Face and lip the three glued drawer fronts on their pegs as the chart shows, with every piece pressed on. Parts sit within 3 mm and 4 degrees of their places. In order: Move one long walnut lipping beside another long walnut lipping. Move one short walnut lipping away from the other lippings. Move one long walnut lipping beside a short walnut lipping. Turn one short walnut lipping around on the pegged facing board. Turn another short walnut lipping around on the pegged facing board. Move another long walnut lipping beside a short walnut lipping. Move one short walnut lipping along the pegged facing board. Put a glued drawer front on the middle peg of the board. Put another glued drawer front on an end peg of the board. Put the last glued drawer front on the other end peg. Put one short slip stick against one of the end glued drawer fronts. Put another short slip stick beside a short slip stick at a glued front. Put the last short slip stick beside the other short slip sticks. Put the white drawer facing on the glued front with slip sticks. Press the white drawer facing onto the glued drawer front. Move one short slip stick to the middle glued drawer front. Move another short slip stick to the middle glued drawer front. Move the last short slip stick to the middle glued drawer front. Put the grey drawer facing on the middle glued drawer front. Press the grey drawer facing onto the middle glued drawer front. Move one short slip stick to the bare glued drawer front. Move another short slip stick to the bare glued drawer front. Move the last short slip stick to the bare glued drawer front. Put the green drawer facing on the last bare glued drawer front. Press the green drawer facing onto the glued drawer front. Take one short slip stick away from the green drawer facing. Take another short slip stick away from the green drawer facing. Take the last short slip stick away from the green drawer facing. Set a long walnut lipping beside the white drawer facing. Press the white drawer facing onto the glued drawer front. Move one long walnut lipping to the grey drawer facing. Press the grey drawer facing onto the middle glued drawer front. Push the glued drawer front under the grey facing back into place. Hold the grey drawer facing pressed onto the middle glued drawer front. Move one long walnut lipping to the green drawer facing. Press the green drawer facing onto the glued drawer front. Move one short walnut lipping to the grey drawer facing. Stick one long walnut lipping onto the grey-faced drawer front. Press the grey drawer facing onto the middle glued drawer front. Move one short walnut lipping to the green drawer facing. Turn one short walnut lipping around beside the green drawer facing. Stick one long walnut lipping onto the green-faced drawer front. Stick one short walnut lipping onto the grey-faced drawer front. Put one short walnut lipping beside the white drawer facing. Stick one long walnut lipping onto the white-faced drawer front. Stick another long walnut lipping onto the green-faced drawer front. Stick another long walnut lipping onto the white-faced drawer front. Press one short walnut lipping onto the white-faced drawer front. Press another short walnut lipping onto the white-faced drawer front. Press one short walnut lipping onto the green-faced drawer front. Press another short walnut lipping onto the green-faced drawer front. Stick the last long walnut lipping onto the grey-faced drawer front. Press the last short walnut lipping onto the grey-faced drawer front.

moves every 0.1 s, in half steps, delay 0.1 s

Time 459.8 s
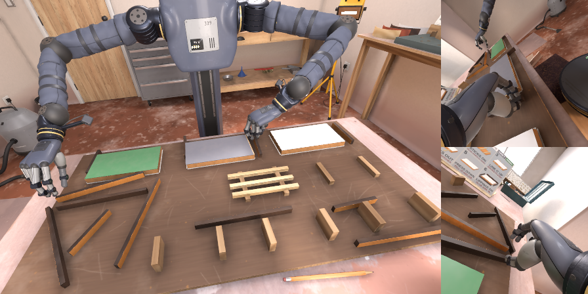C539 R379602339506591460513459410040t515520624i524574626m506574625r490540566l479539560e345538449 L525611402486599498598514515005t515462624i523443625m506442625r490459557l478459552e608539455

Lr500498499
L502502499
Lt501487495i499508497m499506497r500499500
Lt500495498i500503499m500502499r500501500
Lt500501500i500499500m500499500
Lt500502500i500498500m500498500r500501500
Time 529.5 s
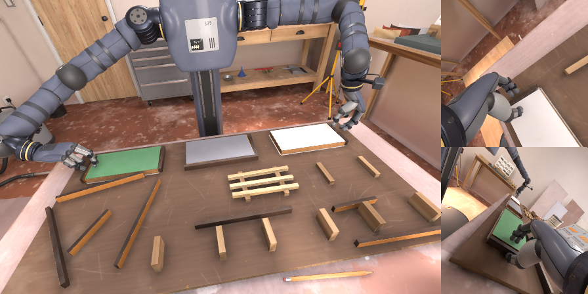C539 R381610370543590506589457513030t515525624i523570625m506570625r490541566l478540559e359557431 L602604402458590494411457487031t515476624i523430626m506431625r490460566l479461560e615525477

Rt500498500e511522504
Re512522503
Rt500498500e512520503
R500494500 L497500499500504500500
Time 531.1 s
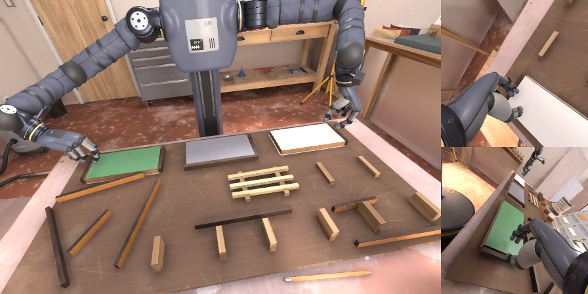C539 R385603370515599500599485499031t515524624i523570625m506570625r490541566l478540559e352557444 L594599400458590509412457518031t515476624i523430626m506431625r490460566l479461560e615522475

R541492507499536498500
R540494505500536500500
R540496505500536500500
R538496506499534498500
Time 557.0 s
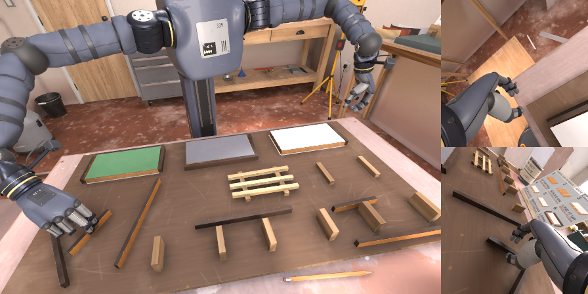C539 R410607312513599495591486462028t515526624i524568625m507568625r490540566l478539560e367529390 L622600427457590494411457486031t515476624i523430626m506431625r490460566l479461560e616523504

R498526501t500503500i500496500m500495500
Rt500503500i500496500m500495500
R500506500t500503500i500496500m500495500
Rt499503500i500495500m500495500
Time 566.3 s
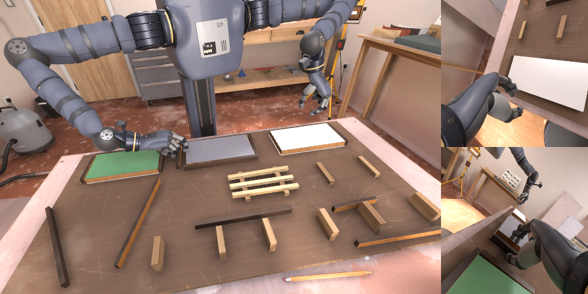C539 R456610382546587516582451529031t515524624i524569625m506570625r490540566l479539559e365529394 L572594417475595519424468557031t515476624i523430626m506431625r490460566l479461560e617518478

R501504502500484500500 L417500485496538497500e485488427
R500504500500486500500 L417502485496538497500e480484423
R501504502500484500500e511500486 L417502485495536498500
R501504502500484500500 L417500485495536498500
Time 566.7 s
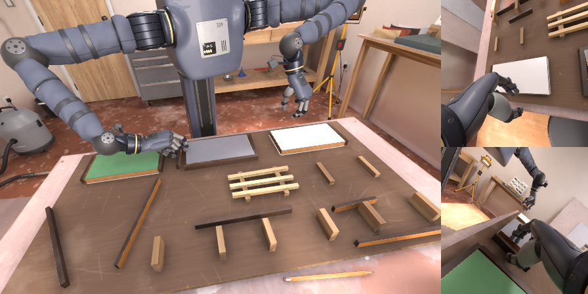C539 R456610382544587521579451537030t515525625i524569625m506570625r490540566l479539559e367529390 L556594414482596523440471575031t515476624i523430626m506431625r490460566l479461560e614517466

R504504503502490499500t500498500 L417500485495536498500
R508504503502494499500t500497500 L417502485495536498500
R512504501e503506496 L418504487495538498500e459496424
R514504502t500497500e499508503 L418504487496538500500e452494430
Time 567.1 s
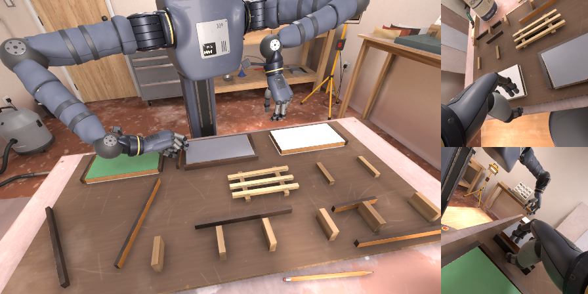C539 R457610383543587525575451544031t515524624i524569625m506570625r490540566l479539559e370529386 L536594411492597523465476591031t515476624i523430626m506431625r490460566l479461560e604517444

R512504503 L418506487496536500500e450498433
R512504503 L418510487494536501500
R510504502 L418510487494538501500
L419510484494538501500
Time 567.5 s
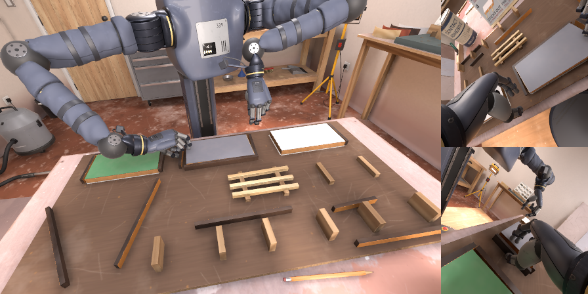C539 R459610383542587525575451544031t516524624i524569625m506570625r490540566l479539559e370530386 L520595408498598521489479597031t515476624i523430626m506431625r490460566l479461560e595518433

Rt499498500 L420512486494536501500e445504451
L418512487495536503500e441504456
L421512488495536503500e443502461
Rt498498501 L425512488495534503500e446506466
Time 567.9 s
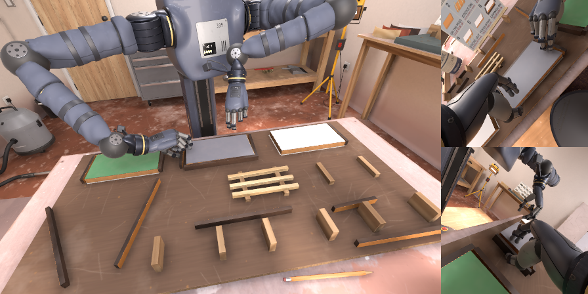C539 R459610383542587525575451544031t516524624i524569625m506570625r490540566l479539559e370530386 L503597405503599517517483597031t515476624i523430626m506431625r490460566l479461560e583520422

L445522491496526502500
L466530494498516501500
L488522497
L497510499
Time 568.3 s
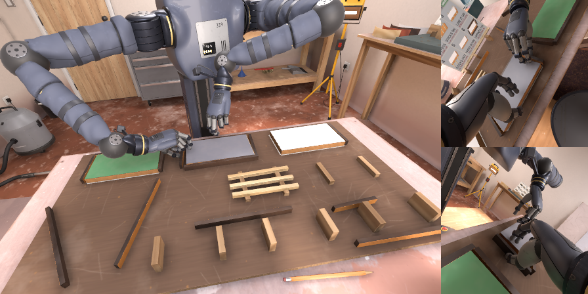C539 R459610383543587525575451544031t515524625i524569625m506570625r490540566l479539559e370530385 L490601402506599513536485592031t515476624i523430626m506431625r490460566l479461560e573523416

hold
hold
hold
R504504498t498497500
R506504499
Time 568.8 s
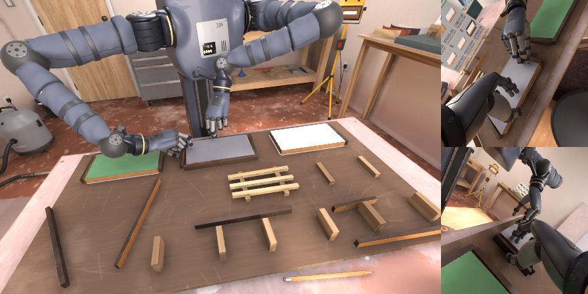C539 R459610383542587525575451544031t515524625i524569625m506570625r490540566l479539559e370530385 L490602402505599513536486592031t515476624i523430626m506431625r490460566l479461560e573524415

R508504498
R508504498
Rt498498500
hold
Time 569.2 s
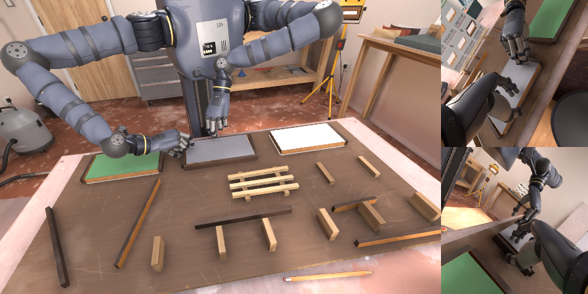C539 R461610383542587525575451544032t515523624i524569625m506570625r490540566l479539559e371530384 L490602402505599513536486592031t515476624i523430626m506431625r490460566l479461560e573524415

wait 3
R503504496e498504505
Re496506506
R504504498t499499500
R504504498
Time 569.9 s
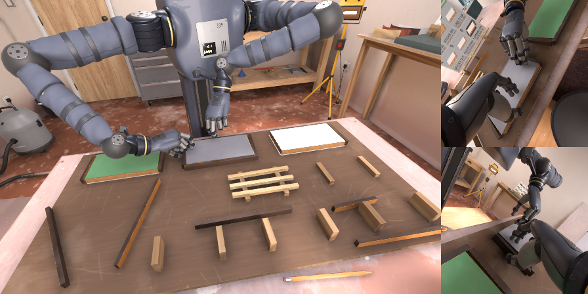C539 R461610383542587525575451544031t515524624i524569625m506570625r490540566l479539559e371531385 L490602402505599513536486592031t515476624i523430626m506431625r490460566l479461560e573524416

hold
R502504499t499498501
hold
hold
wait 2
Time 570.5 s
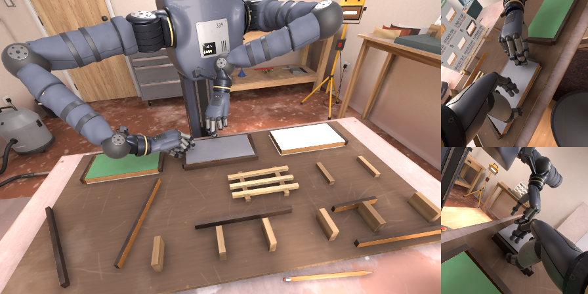C539 R461610383542587525575451544031t515524625i524569625m506570625r490540566l479539559e371531384 L490602402505599513536486592031t515476624i523430626m506431625r490460566l479461560e573524416

R492500506498498501500
R483498515
R477498531497494504500t500498500
R474498548498490505500t501501500
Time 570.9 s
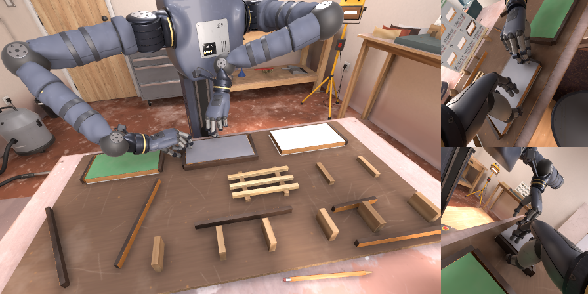C539 R459609385541588525575452546033t514522625i524569625m506570625r490540566l479539559e370531386 L490602402505599513536486592031t515476624i523430626m506431625r490460566l479461560e573524416

R473498553496490506500t501502499
R474500551496490506500
R482500540495492509500
R489502528494494510500
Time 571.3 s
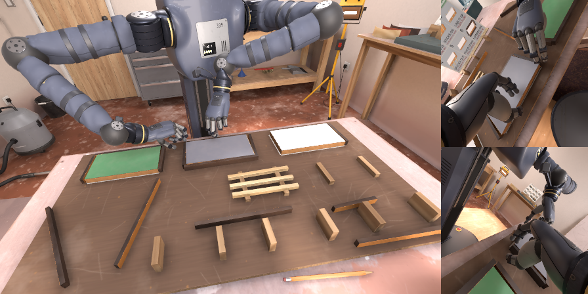C539 R453609396535590525573457552031t515524624i524569625m506570625r490540566l479539559e365529393 L490602402505599513536486592031t515476624i523430626m506431625r490460566l479461560e573524416

R495504513492494511500
R500506504492496511500
R504506500492496511500
R504506498493496512500
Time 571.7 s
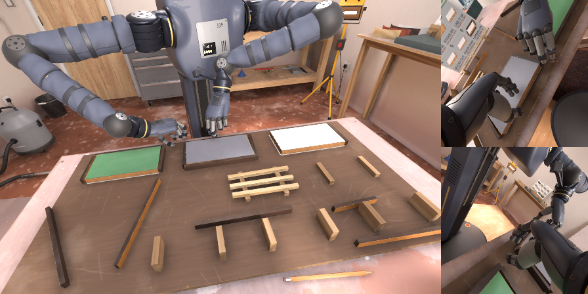C539 R452609398527594520575466557031t515524624i524569625m506570625r490540566l479539559e364528396 L490602402505599513536486592031t515476624i523430626m506431625r490460566l479461560e573524416

R502504499493496512500
R502504499490496512500
R504506500490496512500
R504506500492498511500
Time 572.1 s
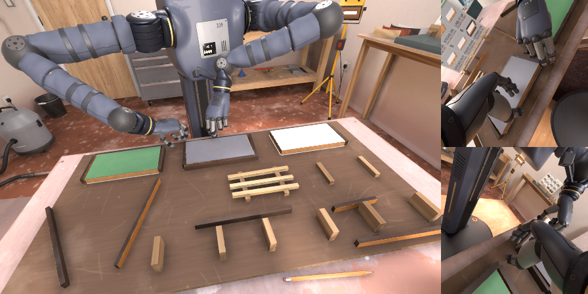C539 R452610398517598514575478562031t515524624i524569625m506570625r490540566l479539559e365528394 L490602402505599513536486592031t515476624i523430626m506431625r490460566l479461560e573524416

R502506499491498509500
R502504499491498509500
R503504496495498507500
R503504496497498504500
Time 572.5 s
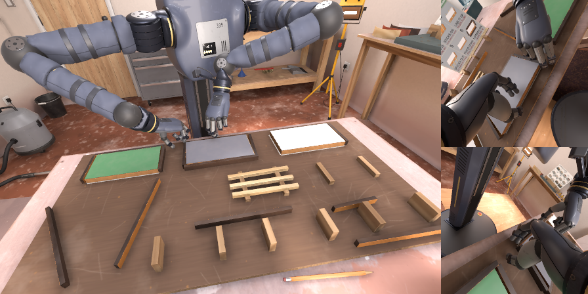C539 R452611397511599509576486564031t515524624i524569625m506570625r490540566l479539559e365529393 L490602402505599513536486592031t515476624i523430626m506431625r490460566l479461560e573524415

R502504495497500504500
R502504495497500504500
hold
hold
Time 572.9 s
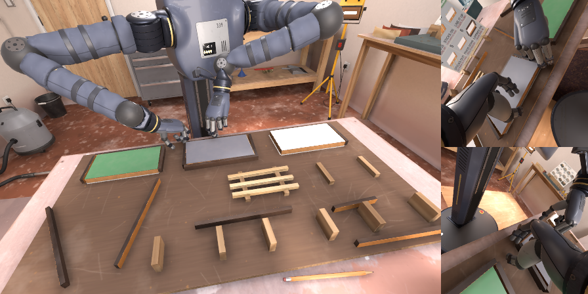C539 R453611396508599507576489565031t515524624i524569625m506570625r490540566l479539559e366529392 L490602402505599513536486592031t515476624i523430626m506431625r490460566l479461560e573524415

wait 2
R499502498
R501502497
R501502497
R501502497
R501502497
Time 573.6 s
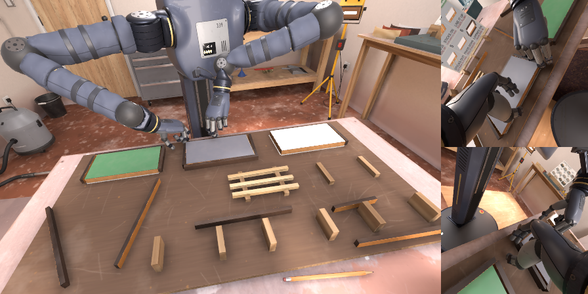C539 R453611396508599507576489565031t515524624i524569625m506570625r490540566l479539559e366529391 L490602402505599513536486592031t515476624i523430626m506431625r490460566l479461560e573524416

hold
hold
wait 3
R498500505
R497500512
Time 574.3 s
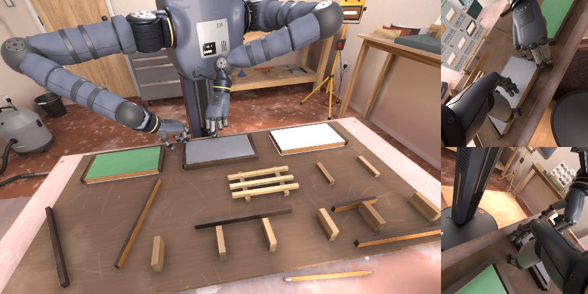C539 R453611396508599507576489565031t515524624i524569625m506570626r490540566l479539559e366529391 L490602402505599513536486592031t515476624i523430626m506431625r490460566l479461560e573524416

R498500510505502496500
R498498505508504489500 L500504500
R496498502510504488500 L500514500
R496498502508502489500 L500522500
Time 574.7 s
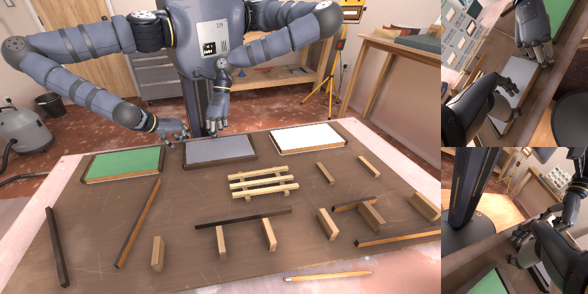C539 R452610397513599511576483563031t515524624i524569625m506570626r490540566l479539559e365528393 L490602402505599513536486592031t515476624i523430626m506431625r490460566l479461560e573524416

R498498501508502489500 L500522500
R498498501510504488500 L500516500
R496498502510504488500 L500512500
R496498500508504489500 L500508500
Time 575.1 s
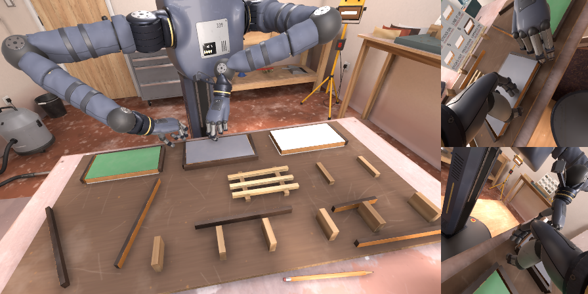C539 R452609398523596518575471559031t515524624i524569625m506570626r490540566l479539559e364528395 L490606402505599513536486592031t515476624i523430626m506431625r490460566l479461560e572528415

R496498502508502489500 L501508502
R498500501508502489500
R499500498510504488500 L503506501
R502500495510506488500
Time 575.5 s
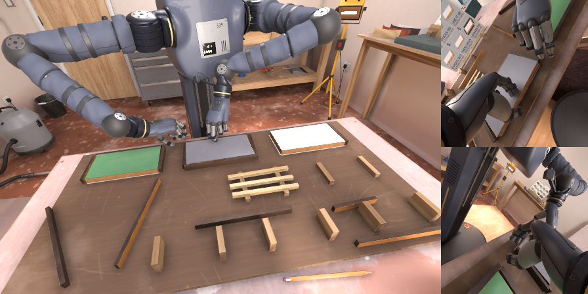C539 R452608398531592523574461555031t515524624i524569625m506570626r490540566l479539559e363528396 L489607402505599513536486592031t515476624i523431625m506431625r490460566l479461560e572528415

R514500478507510488500 L500506500500500500500
R525504459506512490500 Li501499500
R529506450505512493500
R526506449504512494500
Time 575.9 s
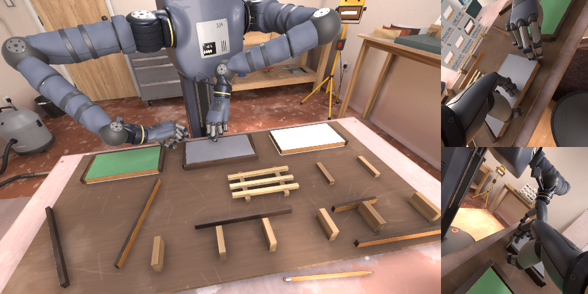C539 R455608392539589525575453548031t515524624i524569625m506570626r490540566l479539559e365529393 L489607402505599512536487592030t515476624i524431625m506431625r490460566l479461560e573529415

R518506451 L501506502
R513506454 Li500498501m501499500
R512506461499500498500
R511506472 Li500497501
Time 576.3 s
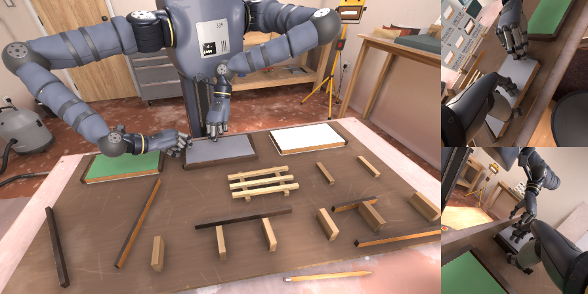C539 R460609382542587525575451544031t515524624i524569625m506570626r490540566l479539559e369531387 L489607402505599512536487592030t515476624i524431625m506431625r490460566l479461560e573529415

R506506486
Lm499500500
hold
hold
R503502501 Li501496500
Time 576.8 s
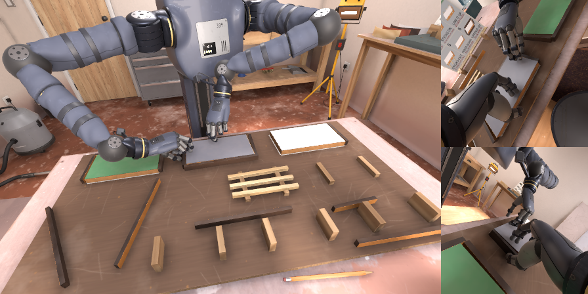C539 R461609379543587525575451544031t515524624i524569625m506570626r490540566l479539559e371532384 L489607402505599512536487592031t515476624i523431625m506430625r490460566l479461560e573529415

R505502502
R505502502
R504502500
R506502499 Li501496501
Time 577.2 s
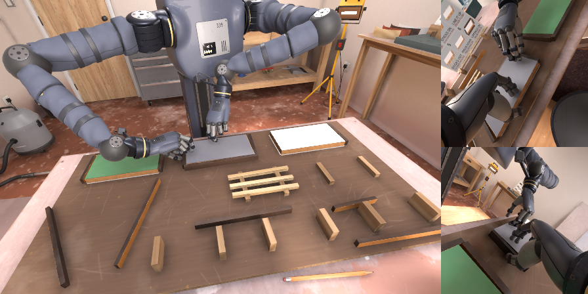C539 R462609379542587525575451544031t515524624i524569625m506570626r490540566l479539559e372532384 L490607402505599512536487592031t515476624i524430625m506430625r490460566l479461560e573529415

R507504501 Lm501500500
R507504501
R507502501
R507502501
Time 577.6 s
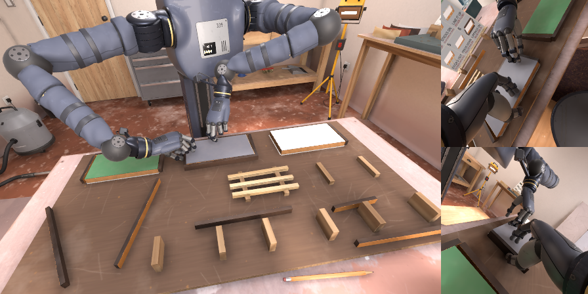C539 R463609379542587525575451544032t515523624i524569625m506570626r490540566l479539559e372532383 L490607402505599512536487592031t515476624i524430625m507430625r490460566l479461560e573529415

Li500496501
R504502500t500501500 Li500496502
Rt500502500 Lm499500500
hold
Rt500503500
Rt499504500 Li501495501
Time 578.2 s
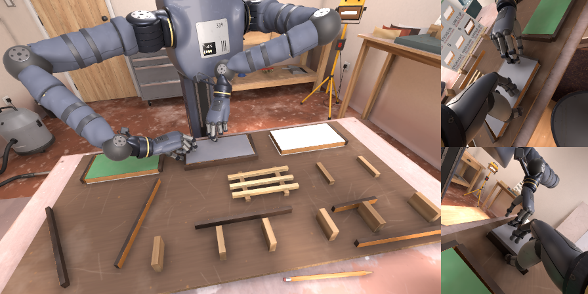C539 R464609379542587524575451544033t515522625i524569625m506570626r490540566l479539559e372532383 L489607402505599512536487592030t515476624i523431626m506430625r490460566l479461560e573529415

hold
Rt499505500
hold
Rt499505500
R504504500t499506499 Li501494500
R507504501
hold
R507504501 Li502494501
Rt498507499
Rt498508499
hold
Rt498509498
R504504500 L501504502
R496502500t497509498 L501498502
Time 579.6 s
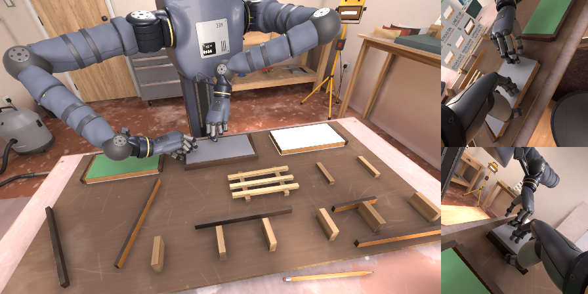C539 R464609379542587524575451544033t516522625i524569625m506570626r490540566l479539559e373532383 L489607402505599512536487592031t515476624i524430625m506430625r490460566l479461560e573529416

R486496498t497509498 L502488499i501495501
R487478500500500500500 L508474498
R494464501497500504500 L520464499500498500500i499504499e521458512
R498472501493500512500t501497501 L547464500498496501500
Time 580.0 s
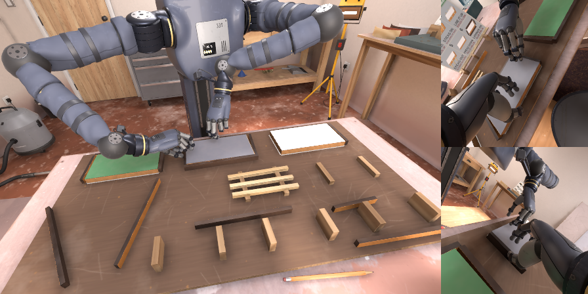C539 R462606379542587524575452544025t513530623i524569625m506570626r490540566l479539559e371531385 L491603402505599513536486592034t515476624i525425626m506430625r490460566l479461560e574526416

R503488501490500520500t502494502 L573468495496492502500i499505499
R505498502487500524500 L590470494496490502500i499502500
R506500504487500524500t501496501 L599470494496490502500e581460574
R504500503487500524500 L599472494496488502500e578458582
